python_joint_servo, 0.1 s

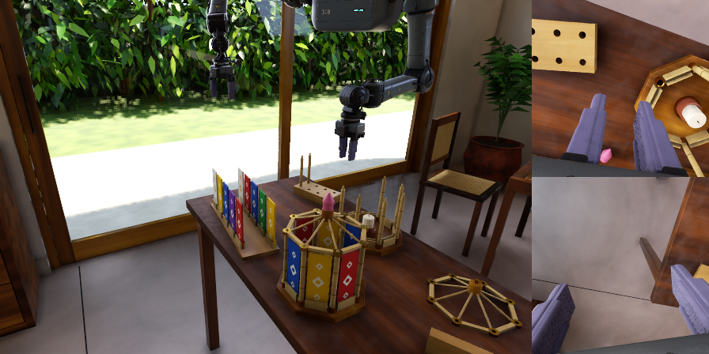R joints -44 114 2 121 -43 -6 129, 310 -435 378, 0 0 -100, 0 100 0, 94. L joints -19 6 -14 109 -12 -90 12, 298 164 222, 0 1 -100, 25 97 1, 29. Torso joints 733. Base. Camera 1378 627 600, -74 -56 -38, -61 79 1
right.servo_j([-0.770, 1.996, 0.029, 2.120, -0.744, -0.101, 2.255])
right.gripper.move(0.094)
left.servo_j([-0.338, 0.099, -0.249, 1.909, -0.202, -1.562, 0.212])
left.gripper.move(0.029)
torso.move(0.733)
base.move(0.000, 0.000, 0.000)

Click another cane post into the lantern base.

right.servo_j([-0.768, 1.996, 0.028, 2.121, -0.744, -0.100, 2.254])
left.servo_j([-0.285, 0.134, -0.427, 1.867, -0.151, -1.555, 0.336])
